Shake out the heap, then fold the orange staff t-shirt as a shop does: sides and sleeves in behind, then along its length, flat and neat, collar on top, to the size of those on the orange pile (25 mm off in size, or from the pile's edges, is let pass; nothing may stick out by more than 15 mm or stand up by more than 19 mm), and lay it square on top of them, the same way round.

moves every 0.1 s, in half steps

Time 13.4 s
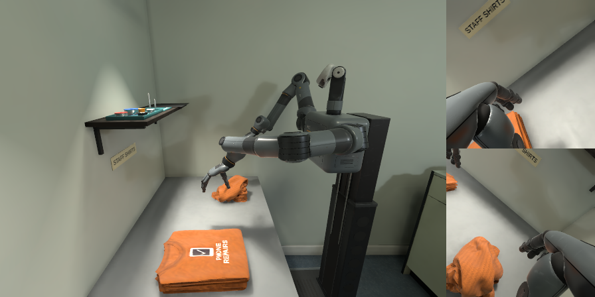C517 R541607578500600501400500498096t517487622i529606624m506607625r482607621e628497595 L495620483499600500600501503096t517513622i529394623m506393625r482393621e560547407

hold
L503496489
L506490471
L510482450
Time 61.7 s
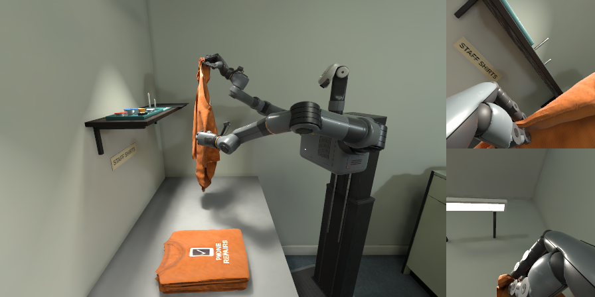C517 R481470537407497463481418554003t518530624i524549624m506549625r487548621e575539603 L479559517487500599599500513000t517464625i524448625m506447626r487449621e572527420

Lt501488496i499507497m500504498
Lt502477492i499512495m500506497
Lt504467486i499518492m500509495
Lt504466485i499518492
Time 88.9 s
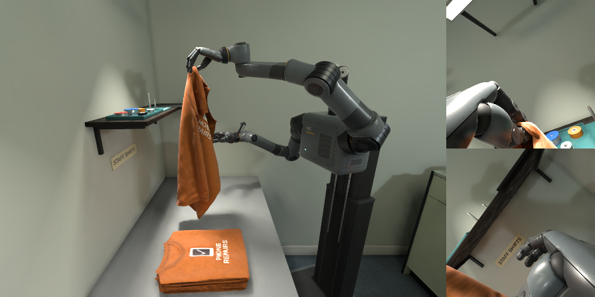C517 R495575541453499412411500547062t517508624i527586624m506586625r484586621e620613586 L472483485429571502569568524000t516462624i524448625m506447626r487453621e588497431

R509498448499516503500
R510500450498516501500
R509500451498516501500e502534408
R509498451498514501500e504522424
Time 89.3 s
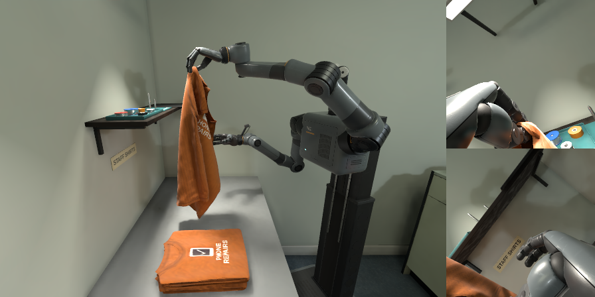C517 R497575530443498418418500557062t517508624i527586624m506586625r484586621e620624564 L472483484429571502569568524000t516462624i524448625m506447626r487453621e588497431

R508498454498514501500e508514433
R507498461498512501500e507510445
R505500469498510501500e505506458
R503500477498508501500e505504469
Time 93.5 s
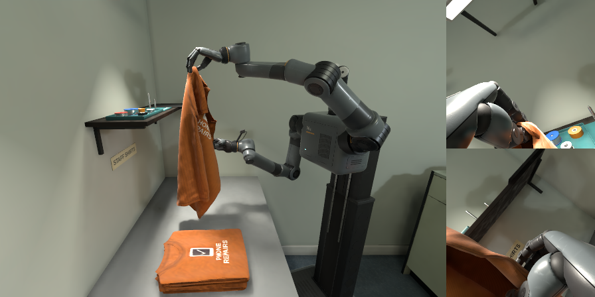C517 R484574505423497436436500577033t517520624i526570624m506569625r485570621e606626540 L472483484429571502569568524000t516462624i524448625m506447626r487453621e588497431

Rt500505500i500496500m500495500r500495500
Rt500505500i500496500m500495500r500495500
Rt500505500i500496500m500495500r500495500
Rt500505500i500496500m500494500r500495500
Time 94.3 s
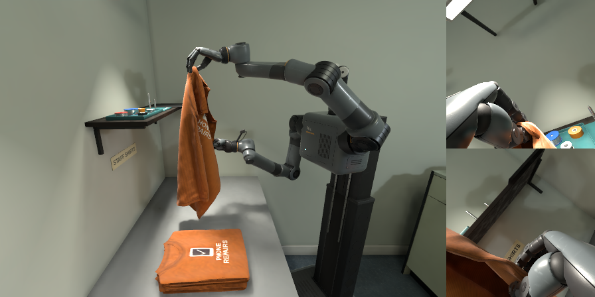C517 R484574505423497436436500577010t517532624i525561624m506556625r486557621e606626540 L472483484429571502569568524000t516462624i524448625m506447626r487453621e588497431

Rt499506499i500496500m500494499r500495500
Rt500506499i500496500m500494499r500495500
Rt500505500i500495500m500495500r500495500
Ri500495500r500495500
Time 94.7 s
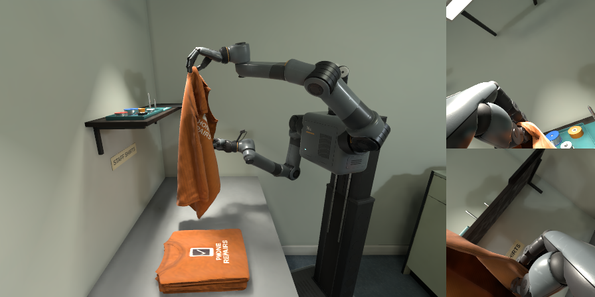C517 R484574506423497436436500577000t517537624i524556625m506550625r487552621e606626540 L472483484429571502569568524000t516462624i524448625m506447626r487453621e588497431

Rt500506500i500495500r500496500
Rt500503499i499494499
Ri499493499
Rt501509497i500496498m500495497
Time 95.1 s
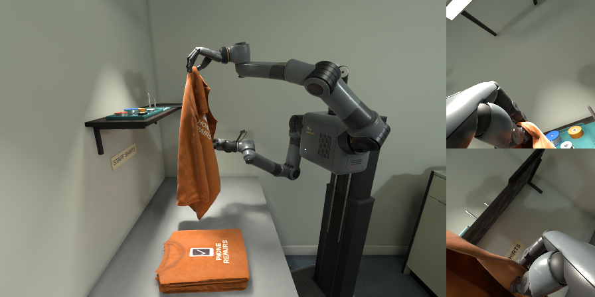C517 R484574505423497436436500577000t516536625i524553625m506550626r487548621e606626540 L472483484429571502569568524000t516462624i524448625m506447626r487453621e588497431

Rt502520494i499491496m500493496
Rt504530489i499487494m500490495
Rt504532486i499484493m500489494
hold
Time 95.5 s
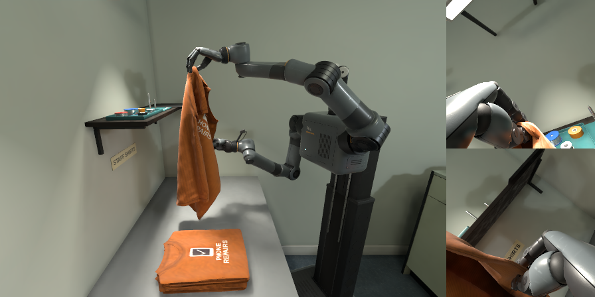C517 R484574506423497436436500577000t516539624i524553625m506551627r487548621e606626540 L472483484429571502569568524000t516462624i524448625m506447626r487453621e588497431

hold
hold
hold
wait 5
R496494514505502501500e487500526
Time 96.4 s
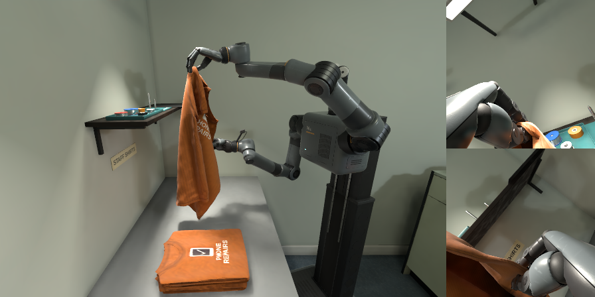C517 R484574506423497436436500577000t516539624i524553625m506551627r487548621e606626540 L472483484429571502569568524000t516462624i524448625m506447626r487453621e588497431

R489486529512504505500e477498544 L502500499498502501500
R483478547519506505500 L502502499497502502500
R479474556524508505500 L501504497497502502500
R480470558525508507500 L501504497498502504500
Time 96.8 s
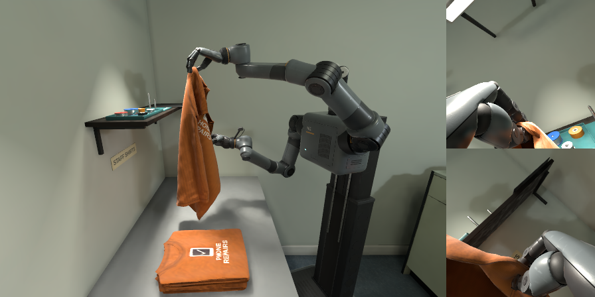C517 R480570515421502439440487579000t516539624i524553625m506551627r487548621e600625550 L472484484429570501568569522000t516462624i524448625m506447626r487453621e588497430

R482468557526508508500 L502504496498502504500
R484466556526508508500e475482556 L502504496497502502500
R485466555525508507500 L502502499497504502500
R485466555525508507500 L500504500
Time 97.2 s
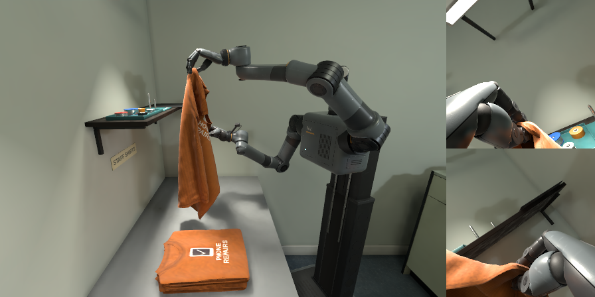C517 R476564527417509445445469578000t516539624i524553625m506551626r487548621e594622562 L473484483427568501567571519000t516462624i524448625m506447626r487453621e588497427

R489466553526508508500 L502506499498502504500e506496494
R491464552526508506500 L502506499498502504500
R492464551525508504500 L503504498497502502500
R494462550527506503500e489462564 L502506499497502502500
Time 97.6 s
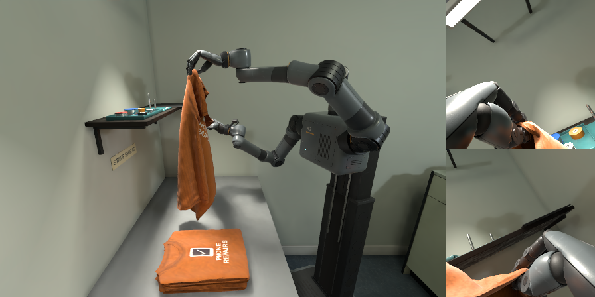C517 R473556539414516452451452573000t516539624i524553625m506551626r487548621e590616573 L473486483426567501566573517000t516462624i524448625m506447626r487453621e589496426

R496462549528506500500e491454572 L503506501498502504500
R495460551527506498500 L504508502498502504500
R495460551525506499500 L504508502497502502500
R496458549526504501500 L503508501497502502500
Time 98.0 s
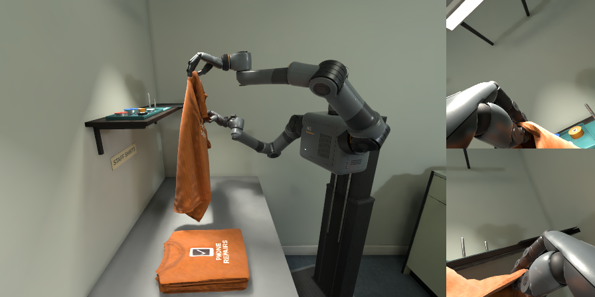C517 R472548551412525460454438563000t516539624i524553625m506551626r487548621e589606587 L473488484424565500565575514000t516462624i524448625m506447626r487453621e589497424

R497456546528504500500 L504508500498502504500
R498456545528506500500e503440556 L504510500498502504500
R497456543528506500500 L503510501
R498454540527506498500 L504510502497502502500
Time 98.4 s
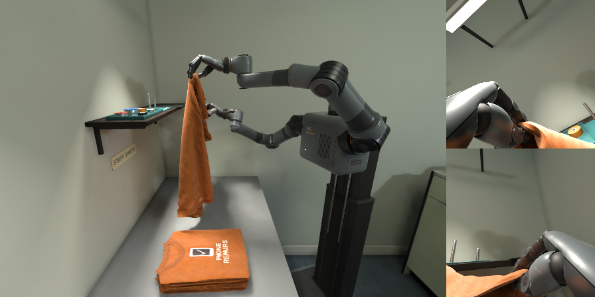C517 R471539561411532469456426550000t516540624i524553625m506551626r487548621e589593599 L473490484423563500563577512000t516462624i524448625m506447626r487453621e589497422

R499454538525506499500 L503510501498502504500
R499450535527504498500 L504512500498502504500
R500450532526502497500 L504512500497502502500
R501448530527502494500e513416534 L504510500495502503500
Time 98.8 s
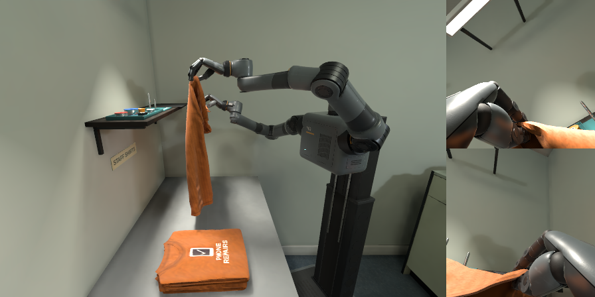C517 R470528570411539479455418536000t516540624i524553625m506551626r487548621e590579607 L474492484421561500561579509000t516462624i524448625m506447626r487453621e589498421

R503446529526500492500e522408534 L503512501
R504440528526500492500e522408526 L503512501497502502500
R505440525526500492500e516418516 L504514500495502503500
R506438522527498491500e512424509 L504516500496502505500e499502494
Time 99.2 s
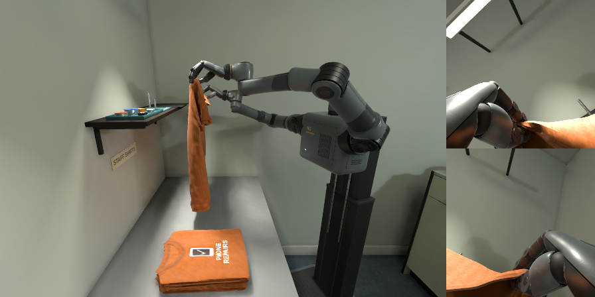C517 R471516576413548487450415519000t516540624i524553625m506551626r487548621e594560613 L474495485420560499560580505000t516462624i524448625m506447626r487453621e589499419

R507438519526498489500 L503516498498502504500
R507440517523500491500 L503514498497502502500
R508446514521500492500 L503512501497502502500
R506456510518500494500 L503508501
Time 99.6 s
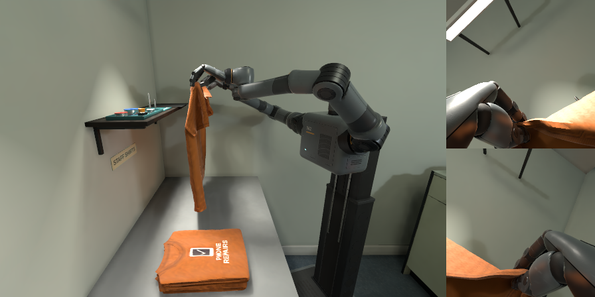C517 R472504580417556495444417503000t516540624i524553625m506551626r487548621e595546613 L475498485418558498558582502000t516462624i524448625m506447626r487453621e589499417

R504468507511500496500 L503508501498500501500
R503484505
R501494502503500501500
hold
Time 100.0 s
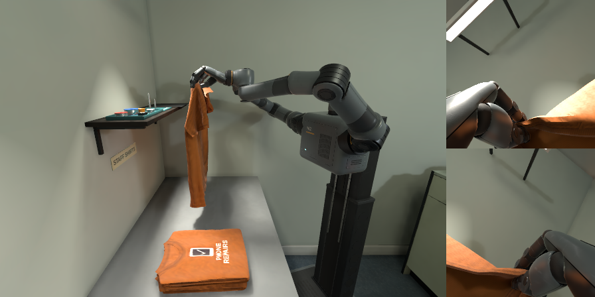C517 R472499581418557498443418499000t516540624i524553625m506551626r487548621e595543612 L475499485418557498557582502000t516462624i524448625m506447626r487453621e588500417

hold
hold
hold
hold
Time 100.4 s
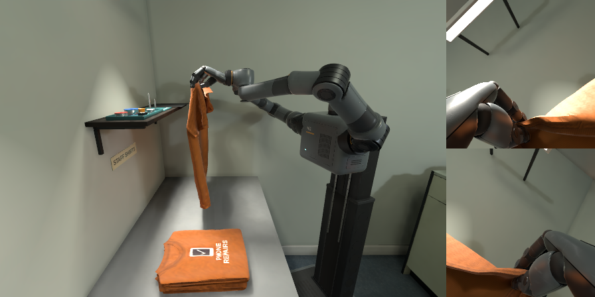C517 R472499581418557498443418498000t516540624i524553625m506551626r487548621e595543612 L475499485418557498557582502000t516462624i524448625m506447626r487453621e588500417

R502500496
hold
R502498499
hold
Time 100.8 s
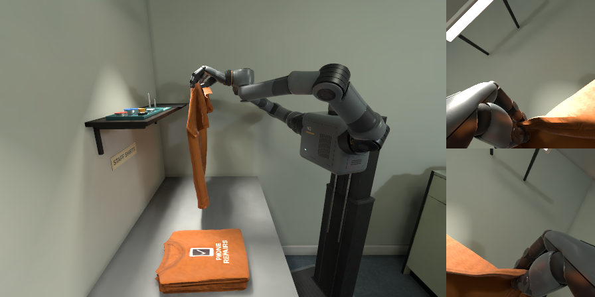C517 R473500581418557498443418498000t516540624i524553625m506551626r487548621e595543612 L475499485418557498557582502000t516462624i524448625m506447626r487453621e588500417

hold
hold
hold
hold
